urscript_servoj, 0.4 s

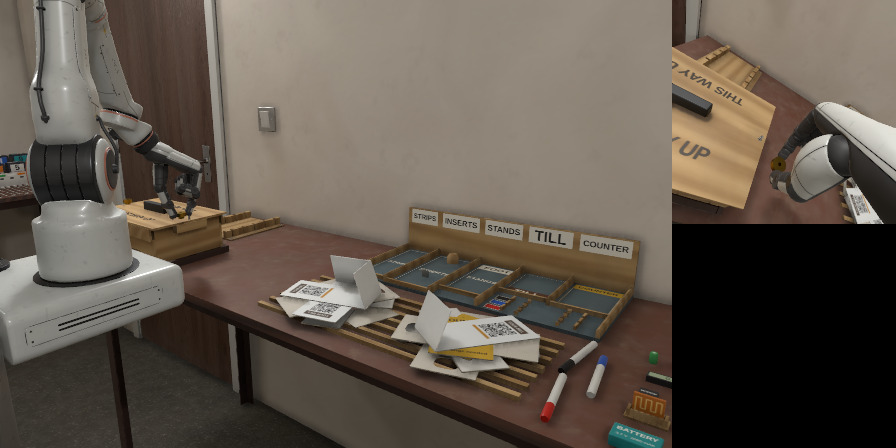R joints -50 5 132 -70 43 95, 441 292 167, 1 1 -100, 99 -15 1, 9, tips 21 44 176, 22 87 178, 9 63 90, -14 60 80, -31 59 73. Torso joints 580. Base. Camera -315 -903 470, 73 63 -25, 65 -76 -2
servoj([-0.8683, 0.0804, 2.3071, -1.2270, 0.7445, 1.6502])
rq_move(237)
set_thumb([0.021, 0.044, 0.176])
set_index([0.022, 0.087, 0.178])
set_middle([0.009, 0.063, 0.090])
set_ring([-0.014, 0.060, 0.080])
set_little([-0.031, 0.059, 0.073])
set_torso([0.580])
set_base([0.000, 0.000, 0.0000])

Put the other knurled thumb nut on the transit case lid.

servoj([-0.9048, 0.2008, 2.0801, -1.1301, 1.0585, 1.6240])
rq_move(255)
set_thumb([0.022, 0.055, 0.173])
set_index([0.023, 0.077, 0.175])
set_middle([0.009, 0.064, 0.089])
set_ring([-0.015, 0.062, 0.079])
set_little([-0.031, 0.060, 0.072])
set_base([0.000, 0.000, 0.0002])
